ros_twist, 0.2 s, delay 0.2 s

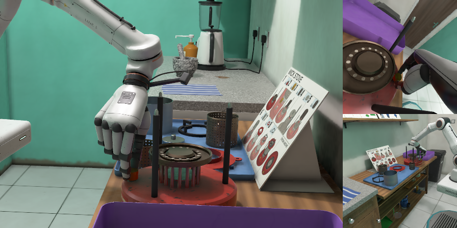R 640 -279 85, 0 -1 -100, -15 -99 0, 12, tips 19 44 176, 21 91 178, 9 64 89, -15 61 80, -31 59 73. Camera 901 -1369 492, -15 96 -24, 99 16 3

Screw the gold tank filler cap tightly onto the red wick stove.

twist: {linear: {x: 0.000, y: -0.002, z: 0.008}, angular: {x: 0.00, y: 0.00, z: 0.00}}
gripper: {position: 0.017}
thumb: {thumb_x: -0.001, thumb_y: -0.012, thumb_z: 0.000}
index: {index_x: -0.001, index_y: 0.011, index_z: 0.001}
middle: {middle_x: 0.000, middle_y: 0.000, middle_z: 0.000}
ring: {ring_x: 0.000, ring_y: 0.000, ring_z: 0.000}
little: {little_x: 0.000, little_y: 0.000, little_z: 0.000}
